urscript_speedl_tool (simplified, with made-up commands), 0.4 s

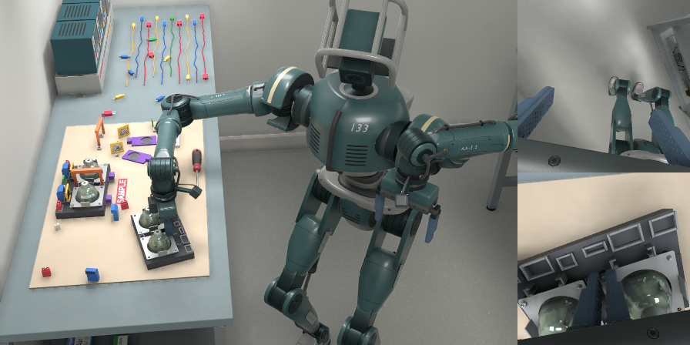R -258 1289 1404, 0 100 0, 23 0 -97, 7. L 308 1015 1116, 0 100 0, -80 0 60, 110. Base. Camera 1339, 0 61 79, 100 1 0

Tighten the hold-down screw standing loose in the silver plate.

right: speedl(in_tool([0.000, 0.000, 0.000, 0.00, 0.00, 1.48]), a=5)
right: rq_move(255)
left: speedl(in_tool([0.000, 0.000, 0.000, 0.00, 0.00, 0.00]), a=5)
left: rq_move(0)
set_base([0.000, 0.000, 0.000])
